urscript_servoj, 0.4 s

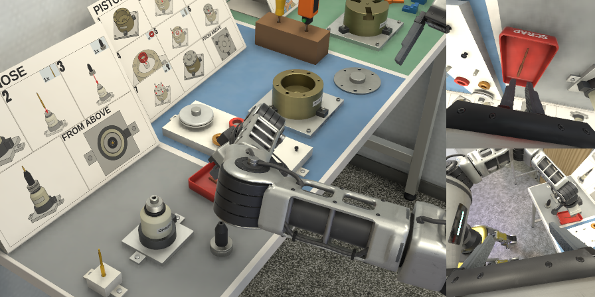R joints 77 47 -28 130 -61 86 -2, 276 -78 1197, 3 74 -67, 100 2 6, 110. L joints 95 26 -111 87 -117 57 -106, 593 104 910, 54 -2 -84, 1 100 -2, 20. Torso joints 407. Camera -112 851 1815, 53 -56 -64, -73 -68 -1
servoj([1.3393, 0.8129, -0.4933, 2.2745, -1.0589, 1.5079, -0.0329]) # right
rq_move(0) # right
servoj([1.6556, 0.4495, -1.9418, 1.5206, -2.0426, 0.9890, -1.8506]) # left
rq_move(209) # left
set_torso([0.407])

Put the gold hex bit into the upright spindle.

servoj([1.3390, 0.8131, -0.4932, 2.2737, -1.0589, 1.5083, -0.0337]) # right
servoj([1.7548, 0.6816, -1.8029, 1.6910, -2.0050, 1.1332, -1.3414]) # left
rq_move(202) # left
